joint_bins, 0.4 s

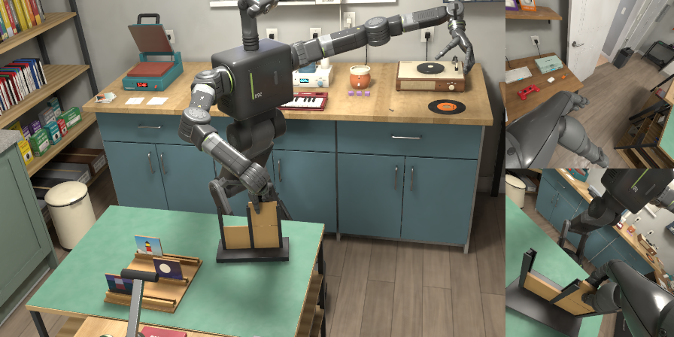R joints 90 43 -111 54 133 -100 -133, 458 -343 188, -4 3 -100, -76 65 5, 2, tips 16 38 125, 25 55 126, 7 55 126, -10 43 56, -22 42 51. L joints -67 124 64 14 146 -93 -4, 499 574 450, -2 -74 -67, -94 -21 25, 96, tips 15 12 123, 21 -106 124, 4 -106 125, -13 -107 122, -28 -104 102. Torso joints 388. Base. Camera 1719 -1150 1215, -73 46 -50, 58 81 -9

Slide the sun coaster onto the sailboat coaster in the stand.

127 128 128 128 128 129 128 13 127 118 131 129 134 130 128 134 130 128 128 128 128 128 128 128 128 128 128 128 128 128 255 128 128 128 128 128 128 128 128 128 128 128 128 128 128 128 128 128 128 128
